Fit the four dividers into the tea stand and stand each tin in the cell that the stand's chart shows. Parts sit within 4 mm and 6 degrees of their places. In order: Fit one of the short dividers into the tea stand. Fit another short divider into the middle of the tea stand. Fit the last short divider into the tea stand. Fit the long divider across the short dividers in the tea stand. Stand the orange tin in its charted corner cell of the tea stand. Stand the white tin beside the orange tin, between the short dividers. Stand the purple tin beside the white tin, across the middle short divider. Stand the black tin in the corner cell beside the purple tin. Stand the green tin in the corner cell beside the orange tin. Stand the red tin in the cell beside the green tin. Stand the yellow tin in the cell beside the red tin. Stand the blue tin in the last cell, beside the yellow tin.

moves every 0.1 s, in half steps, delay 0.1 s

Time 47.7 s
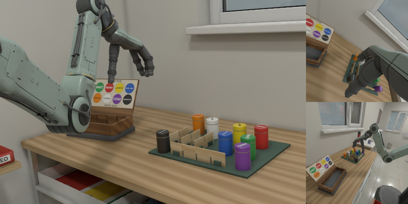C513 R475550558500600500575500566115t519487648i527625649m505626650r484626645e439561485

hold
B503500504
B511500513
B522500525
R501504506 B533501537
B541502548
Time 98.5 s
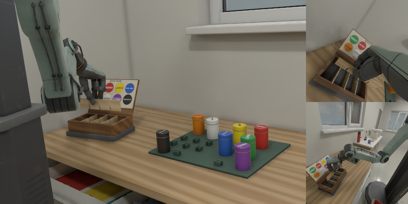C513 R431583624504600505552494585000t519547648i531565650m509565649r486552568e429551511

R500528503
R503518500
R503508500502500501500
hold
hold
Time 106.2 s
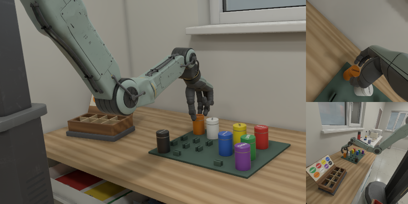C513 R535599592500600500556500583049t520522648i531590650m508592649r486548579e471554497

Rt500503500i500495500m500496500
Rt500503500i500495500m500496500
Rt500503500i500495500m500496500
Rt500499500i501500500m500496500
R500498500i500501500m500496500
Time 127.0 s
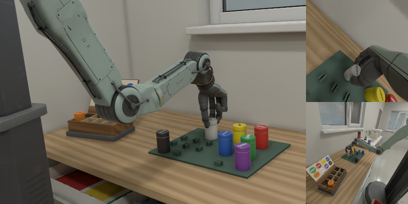C513 R545600576499600500557501582039t519524649i531583650m508582650r486548580e472557489

R500450500t501515497i499494499m500495498
R500432500t501515497i499492498m500494498r500500496
R500436500i499491498m500493498
R500452500t502516497i499490498m500492498r500500497
R500474500r500501497
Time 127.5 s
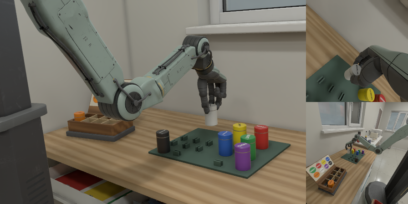C513 R545586576500600500557500582037t519527649i531583650m508583650r486548574e474556490

Rr500501497
hold
Rr500501497
R499496502
R495478504
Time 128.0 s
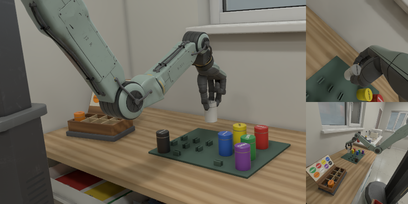C513 R545584576499600500557500582037t519526649i531583650m508583650r486550569e475555491

R482460507r500502498
R451458518
R418468528
R401484535
R395494539
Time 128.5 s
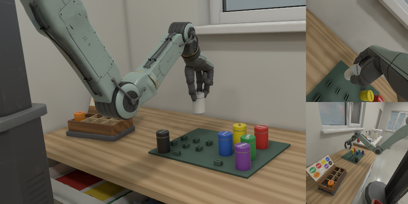C513 R532576581500600500557500582037t519526649i531583650m508583650r486552567e471555493

R394498540
R395500539500502500500
R395500536
R394498537
R395498539
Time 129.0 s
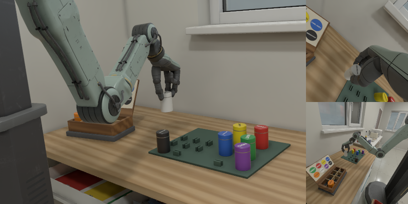C513 R502575592500600500558500581037t519526649i531583650m508583650r486552567e458558495

R395498539
R395498539
R395500539
R394498537
R395496539
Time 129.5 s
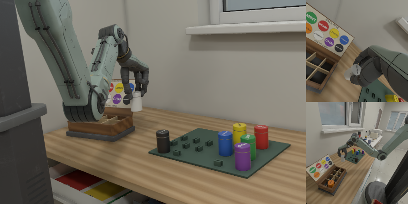C513 R473575603500600500558500581037t519526649i531583650m508583650r486552567e447558500

R395498539
R397500537
R397498537502502501500t503516497
R397498537
R405498533
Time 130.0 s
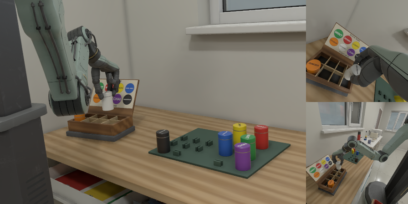C513 R444575613500600500559500581037t520526649i531583650m508582650r486552567e436554507

R417498530
R437502523
R458506516
R480510507
R493512502
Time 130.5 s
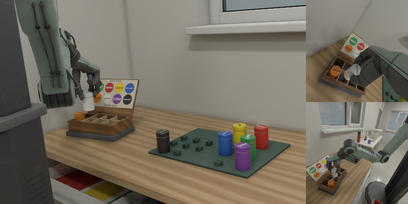C513 R426576620500600500559500581037t520526649i531583650m508582650r486552567e427549514

hold
hold
hold
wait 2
R501510498
R501520498
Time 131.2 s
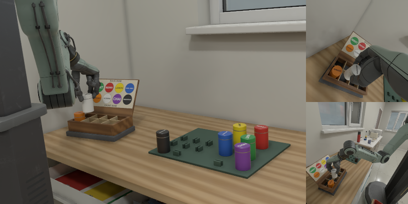C513 R426577620500600500559500581037t520526649i531583650m508582650r486552567e426550513

R501530498
R502536501
R500536500
R500534500
R501540498
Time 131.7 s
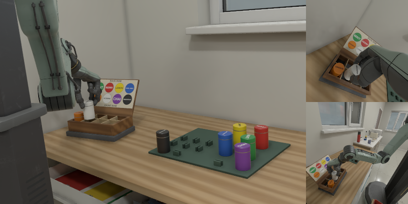C513 R426585620500600500559500581037t520526649i531583650m508582650r486552567e427551511

R501546498
R500538500
R500528500
R500518500
R500512500
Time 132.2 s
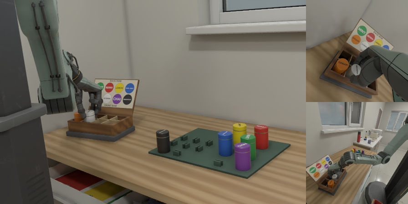C513 R426596620500600500559500581037t520526649i531583650m508582650r486552567e427553509

hold
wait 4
Rt500508499i499495499m500497499
Rt499500500i500499500m500499500
R500498500t500499500i500501500m500501500
hold
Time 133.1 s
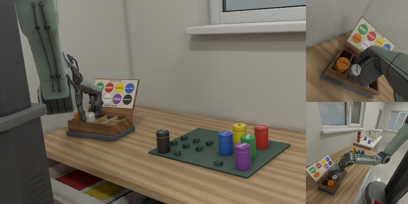C513 R426597620500600500559500581038t520525649i531583650m508583650r486552567e427553509

Rt501500500i500501500m500501500
R500494500t500499500i500501500m500501500
R501478498t500496500i500506500m500506500r500500501
R508460493t500499500i500503500m500503500r500498504
R532456471500504500500t500497500i500505500m500505500r500498505
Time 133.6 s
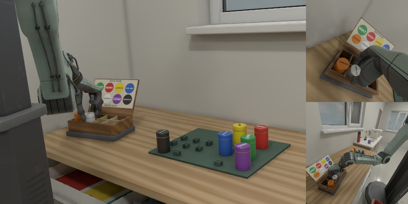C513 R426595620500600500559500581043t520523649i531586650m508585650r486552567e427553509

R559464449500508500500t500495500i499505500m500506500r500499506
R576480432500510500500i499506500m500507500r500499507
R583494427500510500500t499497500r500499506
R584502426498510499500r500498505
R584502426497510500500r500499503
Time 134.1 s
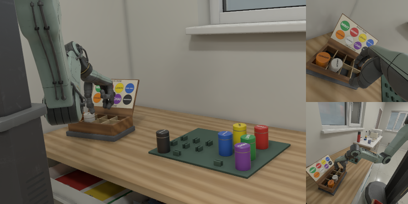C513 R442587606500600502564499577057t520517649i530594650m508594650r486549577e433559498

R586502427497510500500
R587502425498510499500
R587502425498510499500
R584502426498510499500
R583502427498510499500
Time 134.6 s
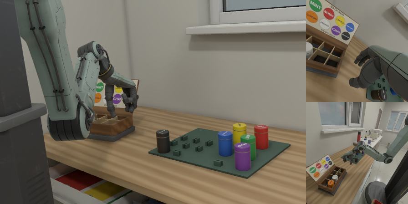C513 R465587586500600501571500571058t519517649i530594650m508595650r486548580e440565482

R583502427498510499500
R584500428498510499500
R584500428498510499500
R583500427498510499500
R583500427498510499500
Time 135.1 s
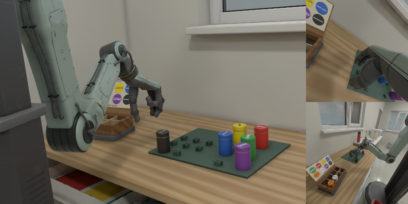C513 R489587565500600501577500564058t519517649i530594650m508595650r486548580e443568469

R584502426498510499500
R583500427498510499500
R583500427498510499500
R584500428498510499500
R584500428498510499500
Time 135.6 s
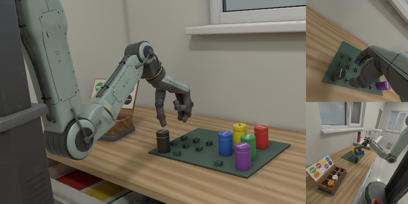C513 R511587545499600500582500557058t519517649i530594650m508595650r486548580e444569462

R583500427500510497500
R583500427500510497500
R583500427498510499500
R584500428498510499500
R583500430498510499500
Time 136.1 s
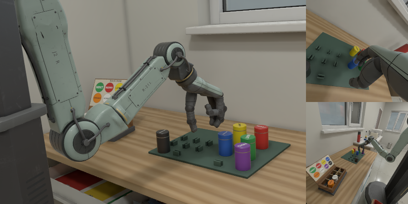C513 R535587524500600500587500549058t519517649i530594650m508595650r486548580e448569461

R578500434498510499500
R569504439498510499500
R552510454
R533518470498504499500
R515518486
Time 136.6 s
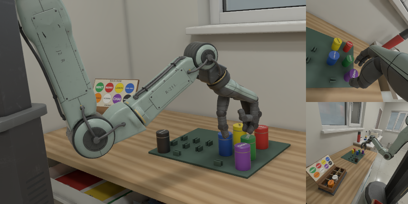C513 R554589507499600500591501542058t519517649i530594650m508595650r486548580e457567461

R505516496
hold
hold
R499500502
hold
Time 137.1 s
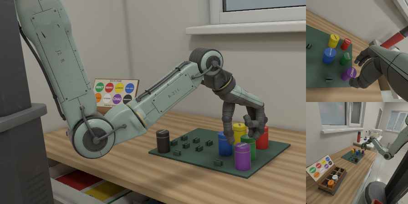C513 R557592505500600499591500541058t519517649i530594650m508595650r486548580e457568461

R500502500
R500514500
R500528500t500502500i500498500m500497500
R500534500t500506500i500494500m500494500
R500530500
R500524500t500505500i500494500m500494500
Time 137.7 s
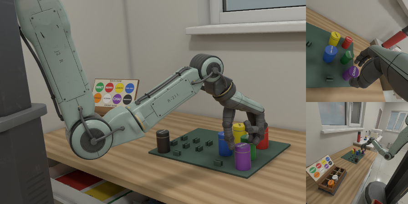C513 R557597505500600499591501541054t519519649i530592650m508592650r486548580e455568460

R497516500t500505500i500493500m500494500
Rt500504500i500493500m500494500
R500502500t500505500i500493500m500494500
Rt500500499i500498499m500494499
Rt500502499i500497499m500499499
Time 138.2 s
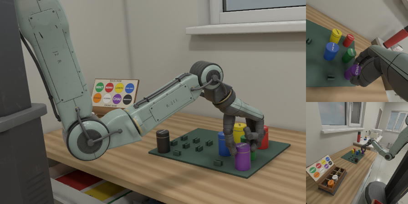C513 R557601505500600499591500541039t519525649i531583651m508583650r486548580e454568460

R500498500t501509499i500495499m500497499r500500499
R500488500t501516498i499493499m500496499r500500496
R500474500t501516497i499492498m500494498
R500450500t501516497i499490498m499493498r500500496
R500434500r500500497
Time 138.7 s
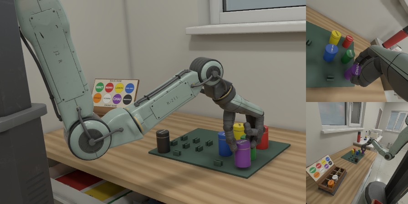C513 R557597505500600499591500541037t519526649i531582650m508582650r486548576e455568460

R500438500t502517496m499492497r500500497
R500452500i498489497r500501497
R500474500r500501497
Rr500501497
hold
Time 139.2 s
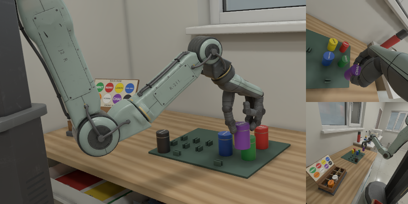C513 R557584505500600499591500541036t519526649i531582650m507581649r486549571e460567462

Ri499490498r500501497
R499496502
R496478505
R486462512r500501499
R462460534
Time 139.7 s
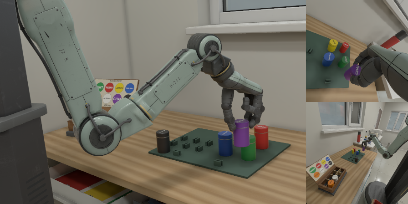C513 R556581506500600500591500541036t519526649i531582650m507581649r486550568e460567462

R438470556
R422482569
R419494574
R419498574502500501500
R419500574
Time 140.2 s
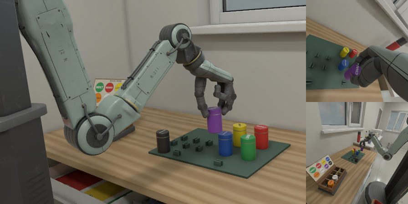C513 R537576523500600499591500540036t519526649i531582650m507581649r486551567e455567465

R419500574
R419498574
R419498574
R420500572
R420500572
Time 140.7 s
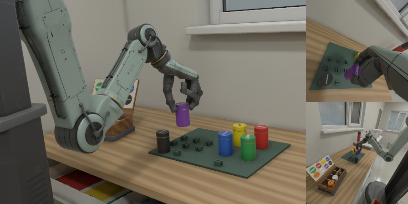C513 R515575544501600500592500540036t519526649i531582650m507581649r486551567e449568469

R419498574
R419498574
R419498574
R419498574
R419498574m501494498
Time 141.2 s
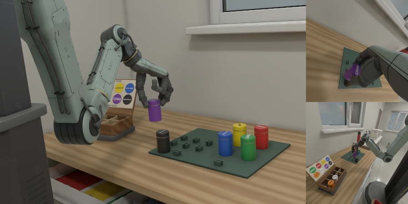C513 R492575564500600500592500540036t519526649i531582650m507581649r486551567e446566478

R419498574
R420498572
R420498572
R417498573
R417498573
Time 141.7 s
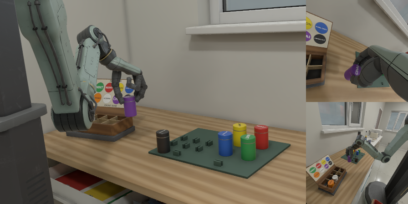C513 R470575585500600500592500540036t519526649i531582650m509581650r486551567e440562493

R420498572
R420498572
R420498572
R426498567
R436498557
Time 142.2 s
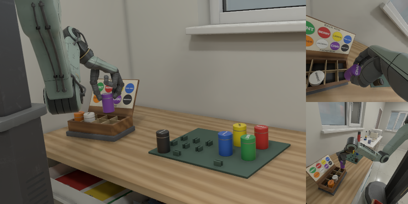C513 R447575605500600499592500540036t519526649i531582650m509581650r486551567e431553509

R453502542
R471506528
R486512512
R495512504
R500508500
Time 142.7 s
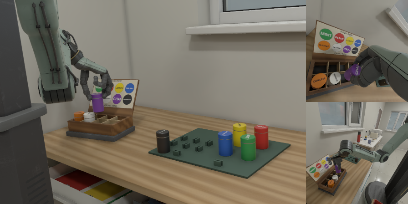C513 R437577613500600499591500540036t519526649i531582650m509581650r486551567e426547517

hold
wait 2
Rt503518497i498489497
hold
hold
R501508498503500500500
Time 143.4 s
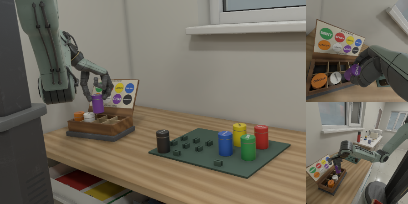C513 R437577613500600500591500541036t520526649i531582650m509581650r486551567e426547517

R502520497504500501500
R501530496
R501536498
R500538500
R500536500
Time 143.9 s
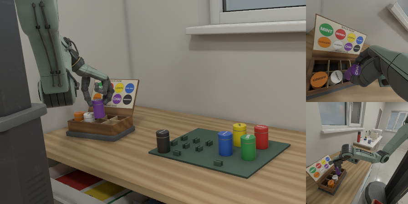C513 R438583613499600502591500540036t520526649i531582650m509581650r486551567e427549514

R498540499
R500544500
R501538498
R501528498
R500518500
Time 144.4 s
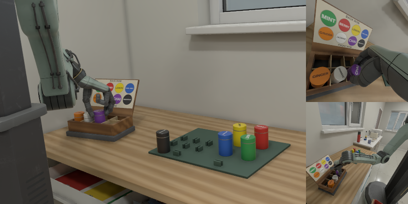C513 R438595613499600502591500540036t520526649i531582650m509581650r486551567e427551512

R500510500
R500504500
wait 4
Rt501509499i499494499m500497500
R500498500t501500500i500499500m500499500
Rt500499500i500501500m500501500
hold
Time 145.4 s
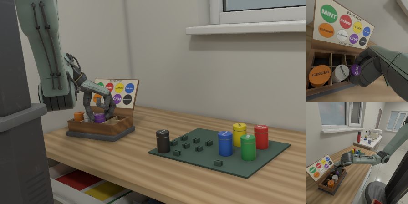C513 R438597613499600502591500541038t520525649i531582651m509582650r486551567e427551512

R500498500t500500499i500501500m500502500
R500494500t500499500i500501500
R501478498t500496500i500505500m500505500r500500501
R506462492t500499500m500503500r500499503
R530458470t500497500i500506500m500505500r500498505
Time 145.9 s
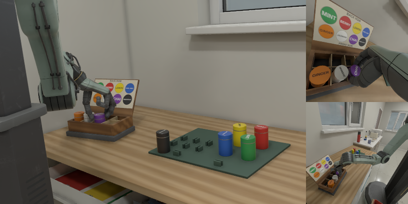C513 R438595613499600502591500541043t520522649i531585651m509585650r486551567e427551512

R557462445t500496500i500506500m500507500r500498507
R572478429t500495500i499506500m500507500r500498507
R578494424t500497500r500499506
R580502420t500499500r500500504
R579502422498500499500r500500503
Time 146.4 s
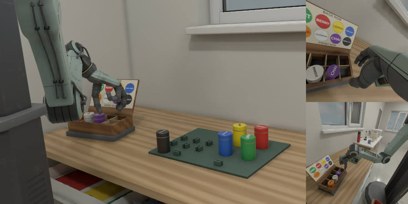C513 R453587598499600502591500541057t520517649i531594651m509594650r486548577e434559500

R579502422
R579502422497500498500
R580502420
R579502422497500500500
R578500424
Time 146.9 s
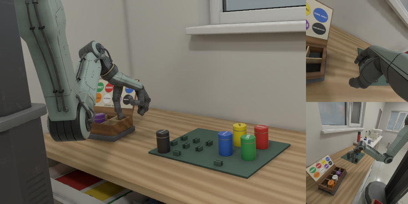C513 R475587577500600502591500541058t520517649i530594651m509594650r486548580e440566481

R578500424498498499500
R574502428
R566504437
R549510452
R531518469
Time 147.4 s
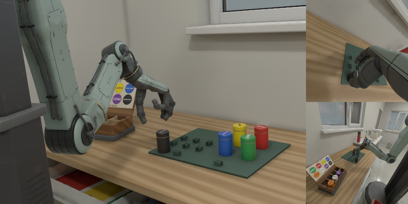C513 R495588556499600501591501542058t520517649i530594651m509594650r486548580e443569467

R515520484
R505516494
R500508500498500499500
hold
hold
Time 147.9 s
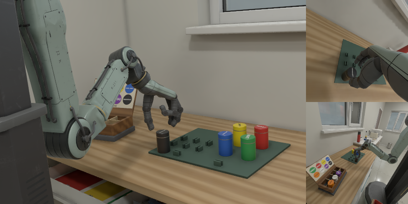C513 R499592552499600500591500542058t520517649i530594651m509594650r486548580e442569463

hold
R500516500
R500530500t500502500i500497500m499498500
R500534500t500506500i500494500m499495500
R500530500i500494500m500495500
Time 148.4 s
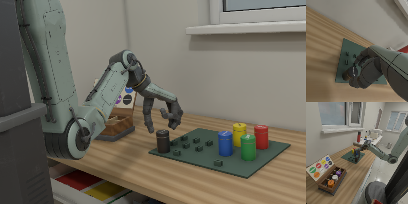C513 R499595552500600500591500542057t520517649i530594651m508594650r486548580e441569462

R500522500t500505500i500493500m500495500
R500514500t500505500i500493500m500495500
R500508500i500493500m500495500
Rt500505500i500492500m500495500
Rt500500499i500498499m500495500
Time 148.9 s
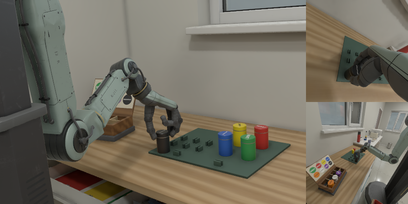C513 R500601552500600500591500542041t520524649i530584651m508586650r486548580e441569460

Rm500495500
R500498500t500502500i500496499m500499500
R500488500t501509499i500493499m500499499r500500499
R500474500t501515498i500491499m500497498r500500496
R500452500m500496498
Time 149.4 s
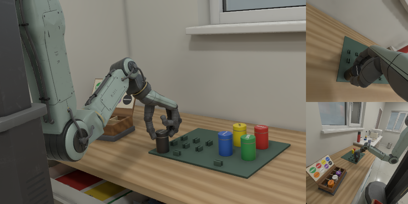C513 R500600552500600500591500542039t519523649i531581650m508582650r486548580e441569461

R500434500r500500496
R500438500t502515497i498491497m500495498r500500497
R500454500t502516497i498490497m500494498r500500497
R500474500t502518497i498489497r500501497
Rr500501497
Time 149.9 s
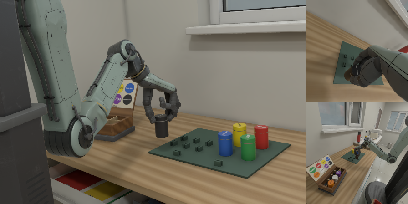C513 R500585552500600500591500542037t519525649i531581650m508581649r486548574e443569466

Rr500501497
Rr500501497
R499496502
R496478505
R489462512t503517496r500501498
